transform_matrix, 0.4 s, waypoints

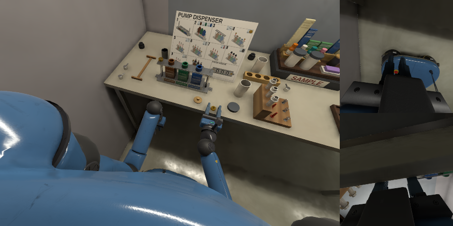R 528 -80 815, 100 -2 1, 2 100 0, 44. L 411 200 623, 1 0 -100, 0 -100 0, 14. Base. Head 18 58. Camera 95 21 1375, 50 16 -85, 31 -95 0
right matrix: 0.007 0.019 1.000 0.528 0.000 1.000 -0.019 -0.080 -1.000 0.000 0.007 0.815; gripper: 0.044
left matrix: 1.000 0.000 0.006 0.411 0.000 -1.000 0.003 0.200 0.006 -0.003 -1.000 0.623; gripper: 0.014
base: 0.000 0.000 0.000
head: 0.310 1.017

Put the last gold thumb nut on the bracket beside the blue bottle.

right matrix: 0.005 0.020 1.000 0.528 0.000 1.000 -0.020 -0.080 -1.000 0.000 0.005 0.814; gripper: 0.014
left matrix: 1.000 0.000 0.005 0.411 0.000 -1.000 0.003 0.200 0.005 -0.003 -1.000 0.623
head: 0.308 1.017
